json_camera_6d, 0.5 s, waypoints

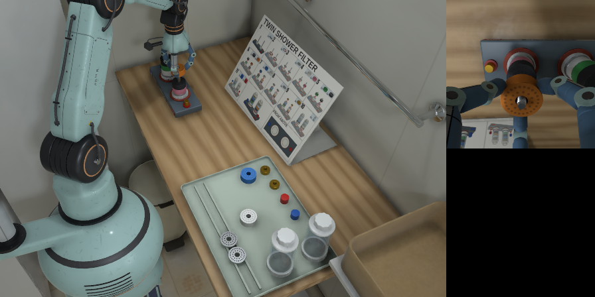R -152 -268 1511, -1 66 75, 8 -74 66, 41, tips 0 -27 146, 25 15 146, -26 14 146. Base. Camera 1950, 1 -66 -75
{"arm": {"position": [-0.152, -0.268, 1.511], "rotation": [-0.997, -0.067, 0.049, 0.082, -0.744, 0.663], "gripper": 0.041, "thumb": [0.000, -0.027, 0.146], "index": [0.025, 0.015, 0.146], "middle": [-0.026, 0.014, 0.146]}, "base": [0.000, 0.000, 0.000]}

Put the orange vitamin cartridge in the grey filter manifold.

{"arm": {"position": [-0.152, -0.244, 1.538], "rotation": [-0.997, -0.058, 0.044, 0.073, -0.745, 0.663], "gripper": 0.027, "thumb": [0.000, -0.015, 0.142], "index": [0.009, 0.006, 0.139], "middle": [-0.010, 0.005, 0.139]}, "base": [0.000, 0.000, 0.000]}
